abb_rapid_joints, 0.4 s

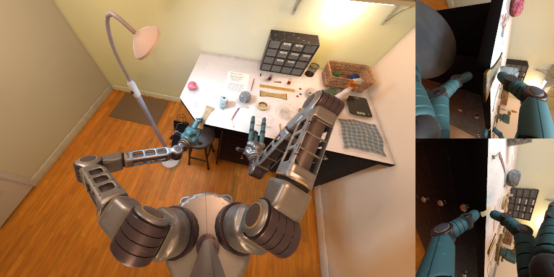R joints 30 64 -6 137 -12 -93 -19, 609 -371 918, 88 -21 -42, 40 -10 91, 28, tips 0 -30 232, 37 164 207, 0 27 234, -37 164 207. L joints 58 91 43 117 -27 -42 100, 749 19 898, 82 -45 -35, 31 -16 94, 70, tips 0 50 232, 37 -164 206, 0 -48 234, -37 -164 206. Torso joints 230. Camera 43 -4 1915, 50 -3 -87, -5 -100 0
T_ROB_R: MoveAbsJ [29.8,63.8,-6.0,136.8,-12.4,-92.8,-19.3], vmax, fine, tool0;
T_ROB_R: g_MoveTo 28.1;
T_ROB_R: Set_thumb [0.0,-29.5,232.0];
T_ROB_R: Set_index [36.8,163.8,207.1];
T_ROB_R: Set_middle [0.0,26.9,234.4];
T_ROB_R: Set_ring [-36.8,163.8,207.1];
T_ROB_L: MoveAbsJ [57.8,90.6,43.0,117.0,-27.0,-41.8,100.0], vmax, fine, tool0;
T_ROB_L: g_MoveTo 69.6;
T_ROB_L: Set_thumb [0.0,50.4,232.1];
T_ROB_L: Set_index [36.8,-164.0,206.4];
T_ROB_L: Set_middle [0.0,-47.5,234.3];
T_ROB_L: Set_ring [-36.8,-163.9,206.4];
Set_torso [230.0];

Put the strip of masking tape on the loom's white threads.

T_ROB_R: MoveAbsJ [29.7,63.9,-5.9,136.7,-12.2,-92.8,-19.3], vmax, fine, tool0;
T_ROB_R: g_MoveTo 16.1;
T_ROB_R: Set_thumb [0.0,-22.6,232.0];
T_ROB_R: Set_index [36.9,164.9,206.7];
T_ROB_R: Set_middle [0.0,20.4,234.5];
T_ROB_R: Set_ring [-36.9,164.8,206.7];
T_ROB_L: MoveAbsJ [62.9,95.2,43.7,116.1,-37.8,-39.8,101.8], vmax, fine, tool0;
T_ROB_L: g_MoveTo 57.5;
T_ROB_L: Set_thumb [0.0,44.2,231.2];
T_ROB_L: Set_index [36.9,-163.9,207.0];
T_ROB_L: Set_middle [0.0,-40.9,234.3];
T_ROB_L: Set_ring [-36.9,-163.9,207.0];
